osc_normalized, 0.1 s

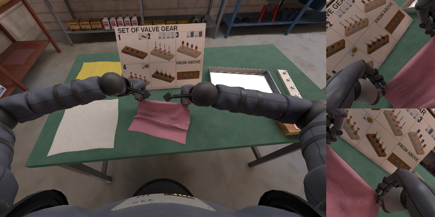R 483 -95 63, 4 0 -100, 100 7 4, 0, tips 17 43 122, 22 57 126, 4 52 124, -12 50 122, -28 52 109. L 512 101 63, 4 -2 -100, -94 34 -4, 0, tips 16 -41 123, 21 -55 125, 4 -54 124, -12 -50 122, -28 -52 110. Base. Head 0 55. Camera 122 0 540, 57 0 -82, 0 -100 0

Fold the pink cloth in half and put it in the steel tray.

[0.001, -0.006, 0.020, 0.002, -0.014, 0.000, 1.00, 0.000, 0.000, 0.000, 0.000, 0.000, 0.000, 0.000, 0.000, 0.000, 0.000, 0.000, 0.000, 0.000, 0.000, 0.000, -0.004, 0.003, 0.015, -0.001, -0.006, -0.004, 1.00, 0.000, 0.000, 0.000, 0.000, 0.000, 0.000, 0.000, 0.000, 0.000, 0.000, 0.000, 0.000, 0.000, 0.000, 0.000, 0.000, 0.000, 0.000, 0.000, 0.000]
